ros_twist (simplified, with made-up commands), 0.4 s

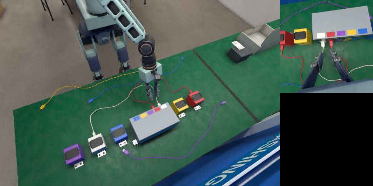R 644 72 93, 36 6 -93, 17 -99 1, 27. Base. Camera 941 -195 764, -44 26 -86, 44 90 5

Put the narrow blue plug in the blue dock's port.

twist: {linear: {x: -0.076, y: 0.114, z: 0.002}, angular: {x: 0.00, y: 0.01, z: 0.73}}
gripper: {position: 0.027}
cmd_vel: {linear: {x: 0.000, y: 0.000}, angular: {z: 0.000}}
